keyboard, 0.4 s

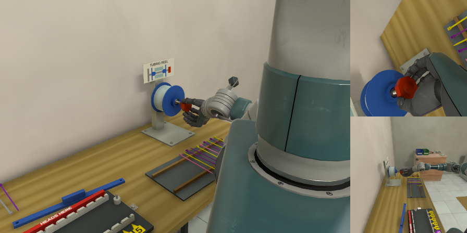R 44 362 924, -73 0 68, 39 82 42, 36, tips 15 22 124, 21 73 126, 3 73 126, -13 65 122, -28 67 109. Base. Camera 511, 0 40 92, 100 0 0

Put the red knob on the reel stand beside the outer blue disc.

> a7 r2 w5 x14
